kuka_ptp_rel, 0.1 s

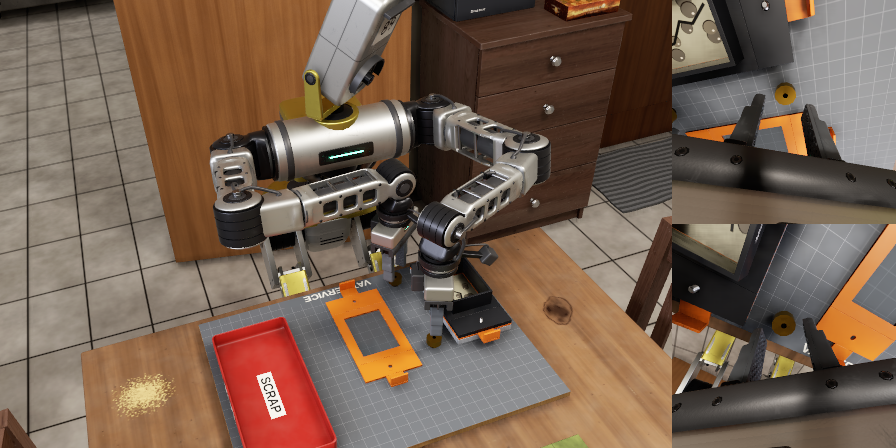R joints 102 11 -90 111 -79 88 -123, 314 27 58, 0 0 -100, 67 -74 0, 42. L joints 100 15 -91 76 99 -94 129, 492 34 79, 0 0 -100, 92 -39 0, 42. Torso joints 220. Base. Camera 1303 -369 968, -77 22 -60, 31 95 -5

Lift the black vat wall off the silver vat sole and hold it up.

R: PTP_REL {A1 0.85, A2 0.79, A3 0.92, A4 0.56, A5 1.17, A6 0.72, A7 1.20}
L: PTP_REL {A1 0.46, A2 0.90, A3 0.69, A4 1.25, A5 0.30, A6 -0.77, A7 -2.61}
L: GRIP(47.7)
